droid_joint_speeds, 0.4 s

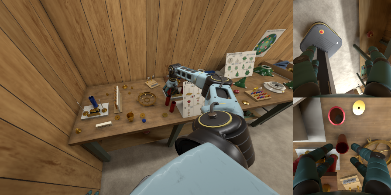R joints 50 74 -59 60 -95 79 104, 434 -603 906, 0 0 -100, 50 87 0, 38, tips 19 -27 131, 19 27 131, -19 27 131, -19 -27 131. L joints -42 12 0 132 -150 81 -40, 240 171 793, 11 -37 -92, 67 -65 34, 112, tips 19 66 131, 19 -66 131, -19 -66 131, -19 66 131. Torso joints 756. Base. Head -42 45. Camera 112 -56 1458, 53 -47 -71, -67 -74 0

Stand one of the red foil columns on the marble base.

[-0.02, -0.03, -0.01, -0.05, 0.00, -0.03, -0.02, 0.65, 0.000, 0.000, 0.000, 0.000, 0.000, 0.000, 0.000, 0.000, 0.000, 0.000, 0.000, 0.000, 0.00, 0.00, 0.00, 0.00, 0.00, 0.00, 0.00, 0.00, 0.000, 0.000, 0.000, 0.000, 0.000, 0.000, 0.000, 0.000, 0.000, 0.000, 0.000, 0.000, 0.000, 0.000, 0.000, 0.000, 0.00, 0.00]
